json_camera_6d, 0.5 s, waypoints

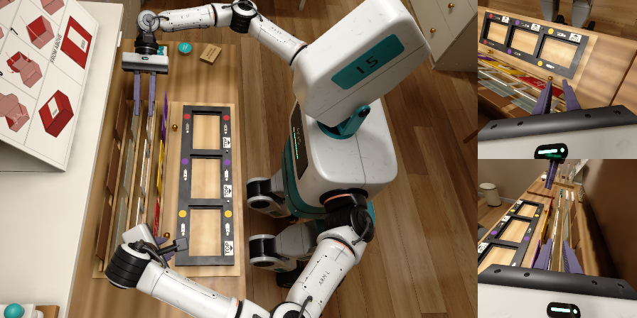R -280 -139 1041, -5 100 5, -99 -4 -16, 27. L -181 219 864, 4 14 99, 48 87 -14, 26. Base. Camera 1018, 10 -48 -87
{"right": {"position": [-0.280, -0.139, 1.041], "rotation": [0.157, 0.056, -0.986, -0.986, -0.043, -0.160], "gripper": 0.027}, "left": {"position": [-0.181, 0.219, 0.864], "rotation": [0.875, -0.482, 0.032, 0.482, 0.865, -0.138], "gripper": 0.026}, "base": [0.000, 0.000, 0.000]}

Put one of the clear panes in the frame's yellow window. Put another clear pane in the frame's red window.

{"right": {"position": [-0.319, -0.132, 1.048], "rotation": [0.108, 0.062, -0.992, -0.994, -0.018, -0.110], "gripper": 0.027}, "left": {"position": [-0.197, 0.193, 0.875], "rotation": [0.695, -0.713, -0.099, 0.719, 0.693, 0.055], "gripper": 0.026}, "base": [0.000, 0.000, 0.000]}
